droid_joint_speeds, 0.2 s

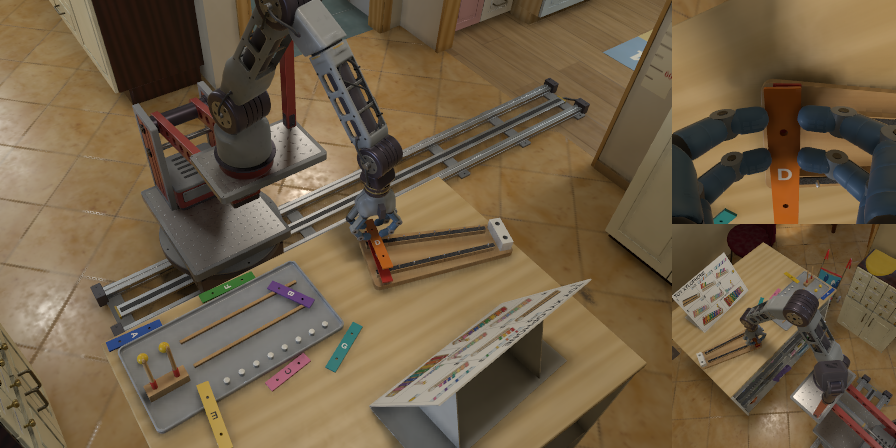R joints -14 23 118 0 39 -58, 766 110 71, 1 0 -100, 32 95 0, 20, tips 18 -18 130, 18 18 130, -18 18 130, -18 -18 130. Torso joints 333. Base. Camera 1509 -539 1204, -54 39 -75, 56 83 2

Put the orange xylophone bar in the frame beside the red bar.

[-0.18, 0.21, -0.30, 0.00, 0.09, 0.29, 0.96, 0.000, 0.000, 0.000, 0.000, 0.000, 0.000, 0.000, 0.000, 0.000, 0.000, 0.000, 0.000, 0.000, 0.000, 0.000, 0.00]
